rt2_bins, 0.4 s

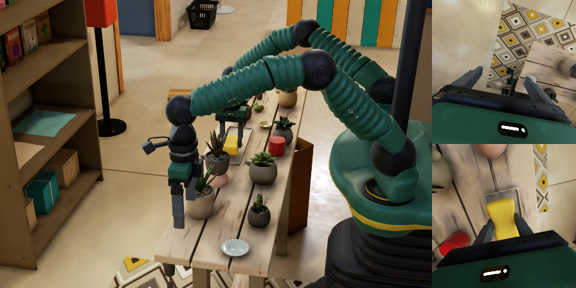R 558 -382 55, 0 1 -100, 100 -3 0, 51. L 550 364 262, 0 0 -100, 0 -100 0, 110. Base. Camera 253 1515 1065, 17 -87 -47, -98 -19 0

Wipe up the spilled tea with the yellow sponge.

0 119 108 107 128 128 128 143 128 128 128 128 128 128 0 128 128 128
